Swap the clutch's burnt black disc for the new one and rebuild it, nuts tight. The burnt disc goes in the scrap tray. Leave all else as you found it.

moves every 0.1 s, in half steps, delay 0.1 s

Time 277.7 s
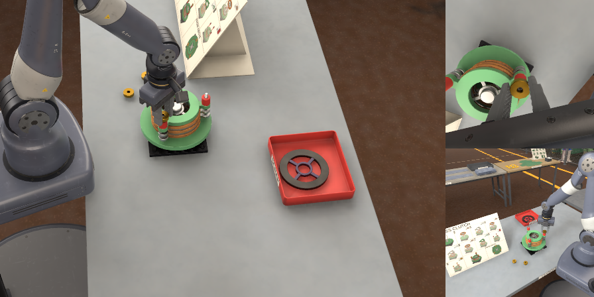C550 R477838550500600499424500435028e433710531

R496500500502608500500
R496500500504608500500
R496500502502610498500
R498500502502608500500
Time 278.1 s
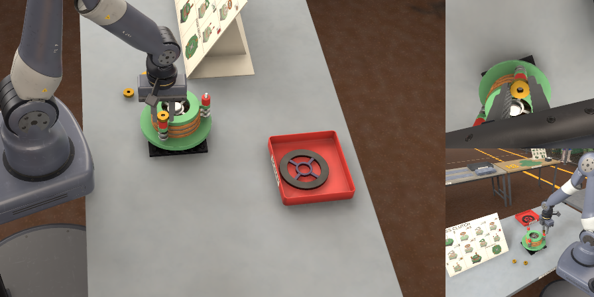C550 R477838550500600500401500512028e432710531

R498500502502606500500
R498500500502602498500
R498500500502562500500
R500500500500522500500
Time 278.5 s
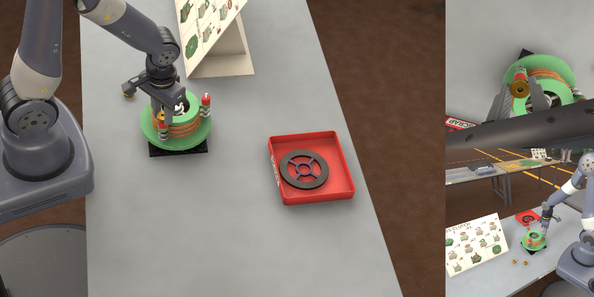C550 R476838550500600500435500576028e432710531

R500500500500504500500
hold
R500500500500500500510
hold
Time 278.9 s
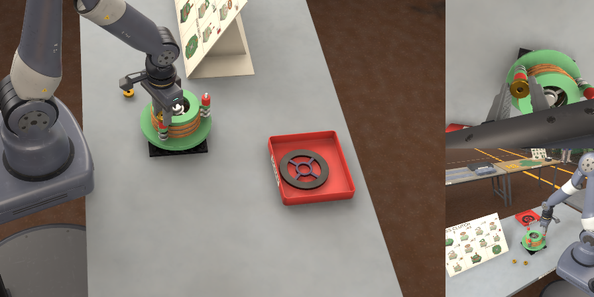C550 R476838550500600500439500579028e432710531

hold
hold
R498498500500492500500
R498498500500454500500
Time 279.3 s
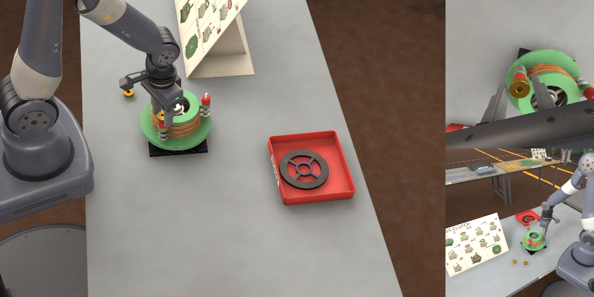C550 R477838550500600500438500579038e432710531

R500500498500414500500
R500500498500396500500
R500500498500392500500
R500498500500390500500
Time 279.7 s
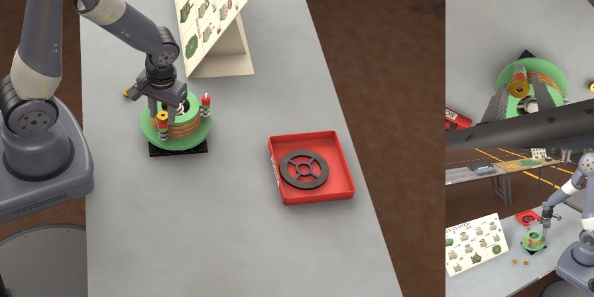C550 R476838550500600500404500526038e432710531

R500500500498392500500
R500500500498394500500
R500500498500390500500
R500498498500394500500
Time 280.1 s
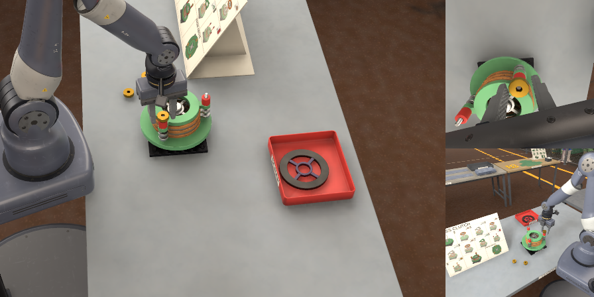C550 R477838550500600500415500447038e432710531

R500498498500392500500
R500500500498392500500
R500500500498392500500
R500500500500392500500
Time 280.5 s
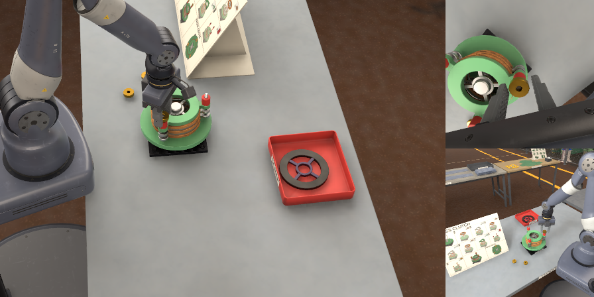C550 R477838550500600500482500402038e432710531

R500500498500394500500
R498500498498392500500
R498498498498392500500
R500498498500392500500
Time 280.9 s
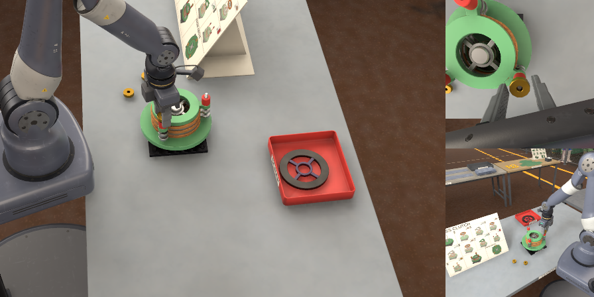C550 R476838550500600500560500420038e432710531

R500500498500394500500
R500500500498392500500
R500500500498392500500
R500500500500392500500
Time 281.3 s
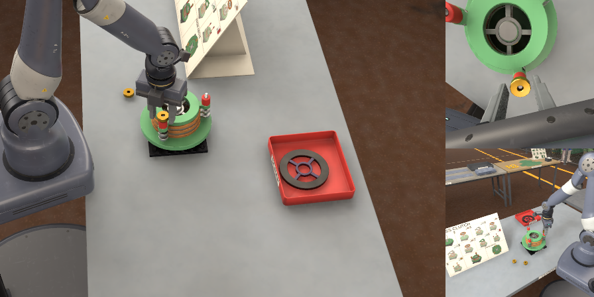C550 R476838550500600500599500489038e432710531

R500500498500394500500
R500498498498392500500
R500498500498392500500
R500500500500392500500
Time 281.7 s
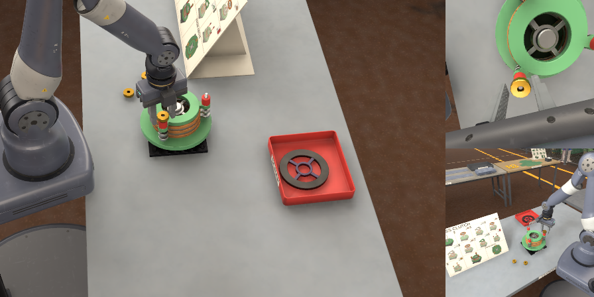C550 R476838550500600500576500565038e432710531

R500500498500392500500
R500500498500394500500
R500500500500398500500
R500500500500436500500
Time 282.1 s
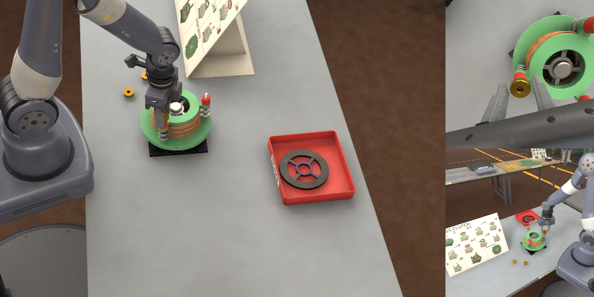C550 R477838550500600500504500600038e433710531

hold
hold
R498498498500500500462
hold
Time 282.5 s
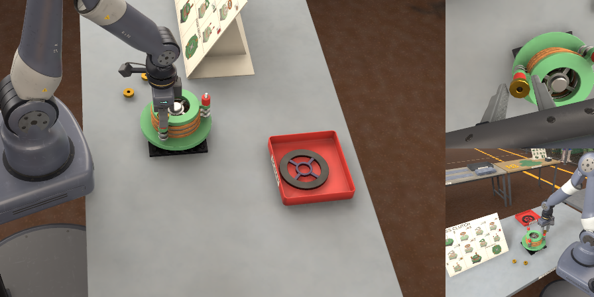C550 R477838550500600500486500599038e432710531

hold
hold
R500500500500508500500
R500500500500546500500
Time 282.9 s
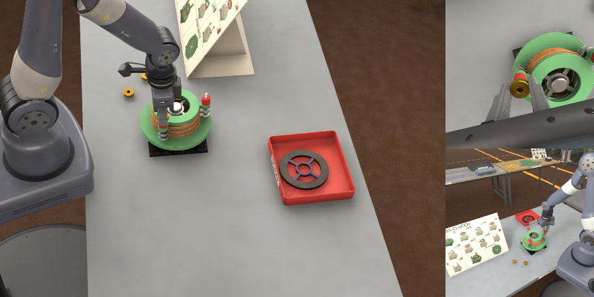C550 R476838550500600500487500599029e432710531

R500500500500586500500
R500500498500606500500
R500500498502608500500
R500500498500608500500
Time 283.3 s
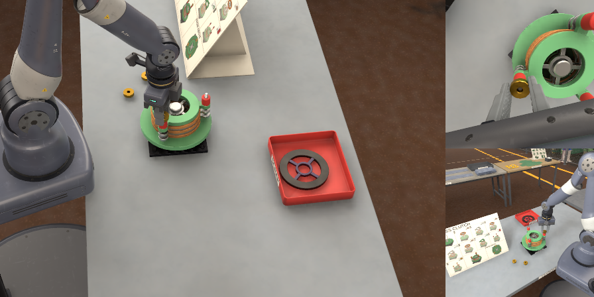C550 R476838550500600500549500587028e432710531

R500500498500608500500
R500500496502608498500
R500500496500608498500
R498500496500608500500
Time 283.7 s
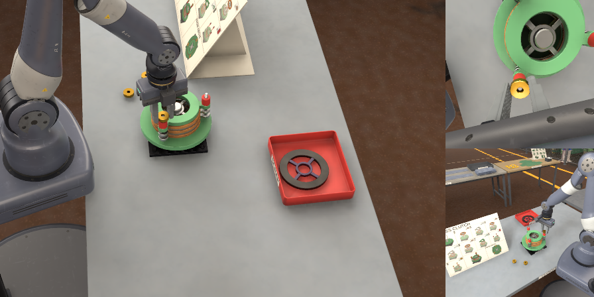C550 R477838551500600500597500523028e432710531

R498500496500606500500
R498500496500606500500
R496500496502610500500
R496500496502610500500
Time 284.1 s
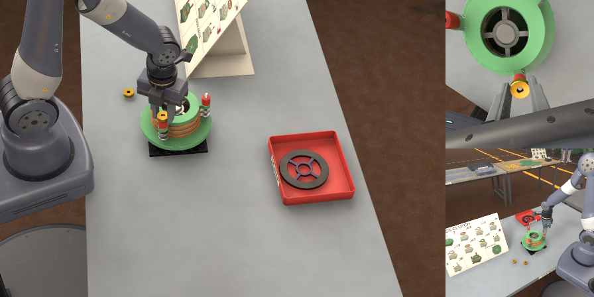C550 R477838550500600500584500446028e433710531

R496500496500610500500
R496500496500608500500
R494500496502608500500
R494500498502606502500
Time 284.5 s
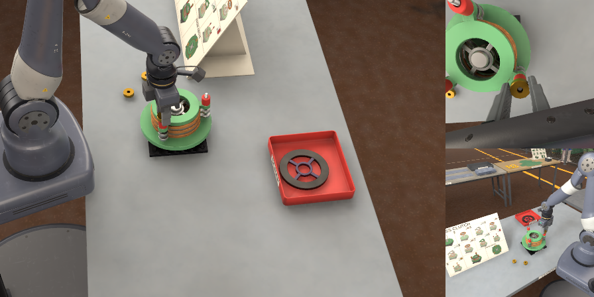C550 R477838550501600500516500401028e432710531

R494500498502606502500
R494500498502606502500
R494500500502610502500
R494500500502610500500
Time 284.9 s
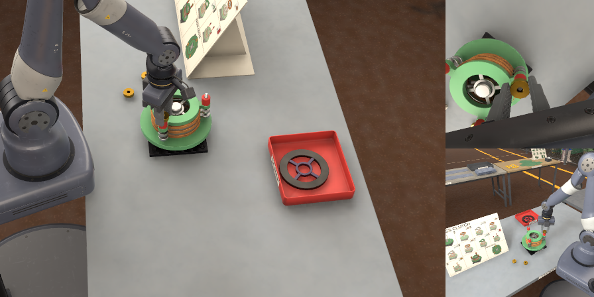C550 R477838550500600500439500421028e433710531

R496500500502606500500
R496500500502608500500
R496500502502606500500
R496500502502610500500
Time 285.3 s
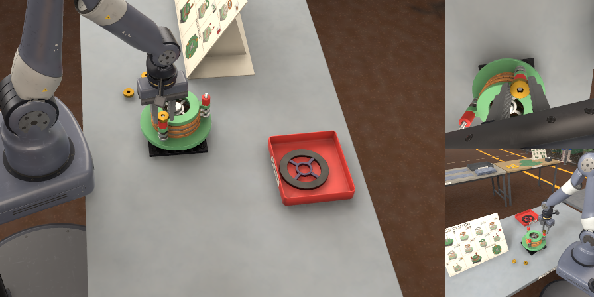C550 R477838550500600499400500491028e433710531

R498500502502608498500
R498500502502608498500
R498500502502600498500
R500500502502562498500
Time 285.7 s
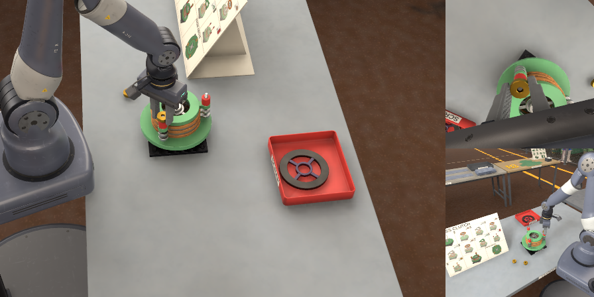C550 R476838550500600500425500566028e433710531

hold
hold
R500500500500500500500
hold
hold
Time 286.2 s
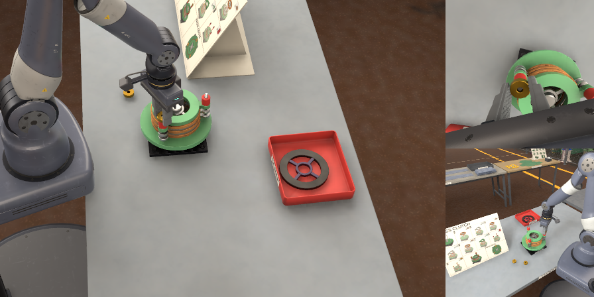C550 R476838550500600500439500579028e433710531

R500500500500500500510
hold
hold
hold
R500500500500492500500
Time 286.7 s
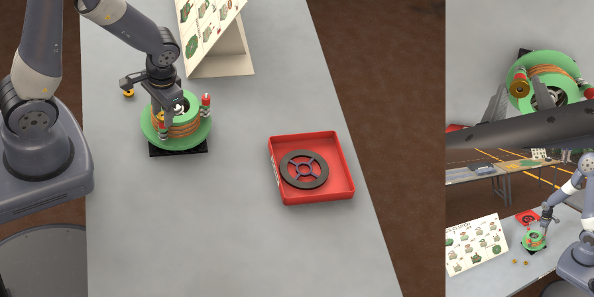C550 R477838550500600500439500579038e433710531

R500500500500454500500
R500500500500412500500
R498500498500394500500
R498500498500392500500
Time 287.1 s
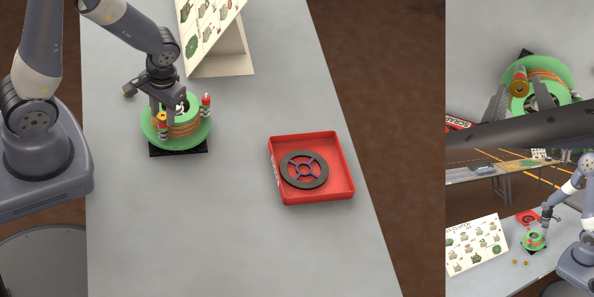C550 R477838550500600500411500545038e433710532

R500498498500390500500
R500498500500392500500
R500500500500392500500
R500500498498392500500
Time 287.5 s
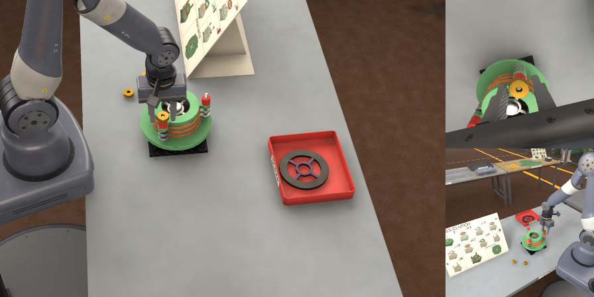C550 R476838550500600500406500465038e433710531

R500500498498392500500
R500500500500392500500
R500500500500392500500
R500498498500392500500
